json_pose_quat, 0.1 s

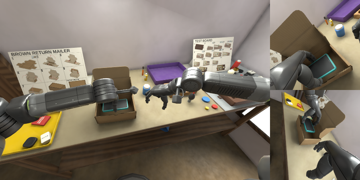R 422 -214 116, 0 0 -100, 71 70 0, 74, tips 15 2 124, 24 91 126, 6 91 125, -10 40 66, -22 39 59. L 474 -6 108, -1 0 -100, -100 6 1, 61, tips 15 -9 124, 23 -85 125, 7 -85 125, -10 -43 56, -22 -42 51. Base. Camera 115 -22 540, 70 -18 -69, -23 -97 2
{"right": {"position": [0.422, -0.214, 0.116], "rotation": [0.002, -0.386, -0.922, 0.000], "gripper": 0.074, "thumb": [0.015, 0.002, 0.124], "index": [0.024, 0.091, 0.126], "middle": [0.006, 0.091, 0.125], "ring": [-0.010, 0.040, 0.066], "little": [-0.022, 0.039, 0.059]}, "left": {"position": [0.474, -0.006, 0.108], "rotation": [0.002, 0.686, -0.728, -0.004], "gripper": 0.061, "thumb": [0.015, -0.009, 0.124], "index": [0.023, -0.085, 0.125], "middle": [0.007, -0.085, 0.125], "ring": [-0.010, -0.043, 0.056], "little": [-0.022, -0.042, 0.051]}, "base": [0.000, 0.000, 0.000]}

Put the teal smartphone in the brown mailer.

{"right": {"little": [-0.021, 0.039, 0.059]}, "left": {"position": [0.494, -0.011, 0.087], "rotation": [0.002, 0.687, -0.727, -0.001], "gripper": 0.046, "thumb": [0.016, -0.025, 0.123], "index": [0.023, -0.077, 0.125], "middle": [0.007, -0.078, 0.124], "ring": [-0.010, -0.044, 0.055], "little": [-0.021, -0.041, 0.051]}}
